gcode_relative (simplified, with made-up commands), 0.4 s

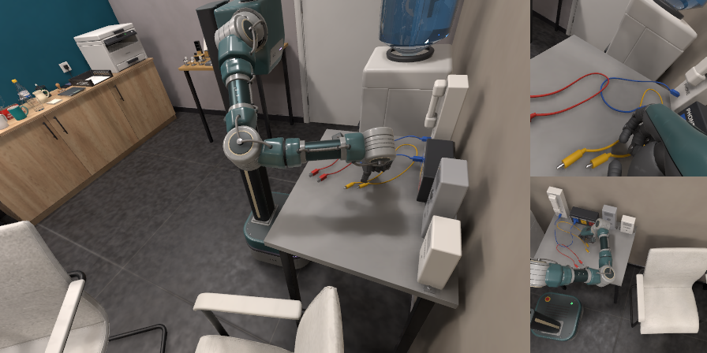R 456 -248 51, -13 3 -99, 18 98 0, 13, tips 18 27 107, 17 67 108, 7 43 75, -9 40 66, -21 39 60. Base. Camera 473 -906 624, -38 67 -64, 92 36 -17

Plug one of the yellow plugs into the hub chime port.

G91 G1 X-8.0 Y5.9 Z0.6 A-0.3 B0.2 C23.4 S13.0
